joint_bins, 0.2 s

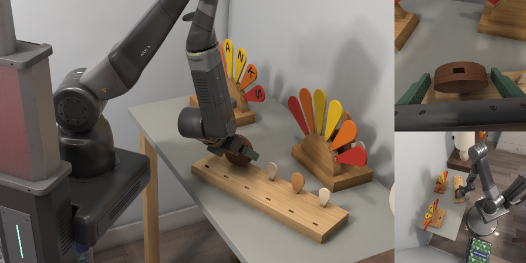R joints 73 49 117 115 42 16, 325 -311 76, 71 -25 -66, -33 -94 0, 102. Torso joints 481. Base. Camera -984 -744 934, 79 34 -51, 40 -92 1

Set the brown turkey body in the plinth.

127 134 127 133 130 122 237 128 128 128 128
